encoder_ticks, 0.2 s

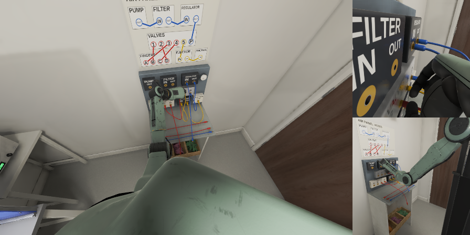R joints 59 38 73 -47 -77 92, 339 -724 992, 13 -53 -84, -82 -54 21, 2, tips 20 41 128, 24 70 131, 8 54 76, -13 52 67. Torso joints 652. Base. Head -65 52. Camera 62 -69 1625, 26 -56 -79, -91 -42 0
2716,2475,2874,1508,1173,3100,2,20,41,128,24,70,131,8,54,76,-13,52,67,652,0,0,2048,1303,2639

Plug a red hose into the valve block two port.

2717,2464,2910,1513,1156,3079,7,21,38,129,23,75,130,8,53,83,-13,49,74,652,0,0,2048,1304,2639
